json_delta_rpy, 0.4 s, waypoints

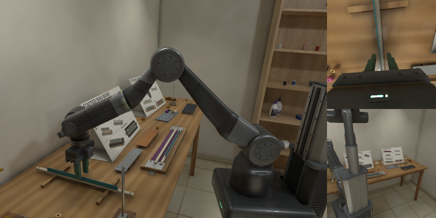R 701 -10 54, 0 0 -100, -29 -96 0, 32. Base. Camera 407 722 571, 0 -95 -31, -100 -2 6

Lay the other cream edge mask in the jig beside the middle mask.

{"arm": {"position": {"x": 3.0, "y": -0.9, "z": -25.7}, "rotation": {"roll": -0.1, "pitch": -0.2, "yaw": 0.0}, "grip": 0.00}}
